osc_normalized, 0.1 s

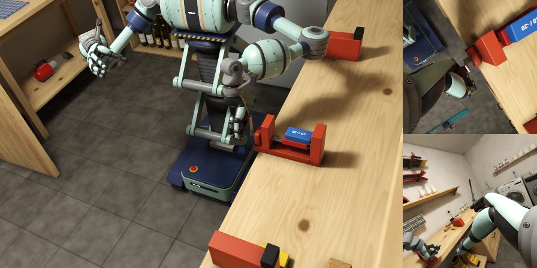R 555 -65 1122, 4 95 -31, 95 6 32, 96, tips 15 -12 123, 21 106 124, 4 106 125, -13 107 122. L 592 392 945, 86 13 -50, 51 -9 86, 0, tips 16 -50 121, 25 -49 125, 5 -39 120, -11 -43 56. Camera 1327 793 1794, -58 -42 -70, -45 88 -16

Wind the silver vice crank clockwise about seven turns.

[0.000, 0.000, 0.000, 0.000, 0.000, 0.000, -1.00, 0.000, 0.000, 0.000, 0.000, 0.000, 0.000, 0.000, 0.000, 0.000, 0.000, 0.000, 0.000, 0.101, 0.000, -0.095, 0.000, 0.000, 0.000, 1.00, 0.006, -0.052, -0.032, -0.007, 0.027, -0.012, -0.006, 0.028, -0.016, 0.000, 0.000, 0.000]
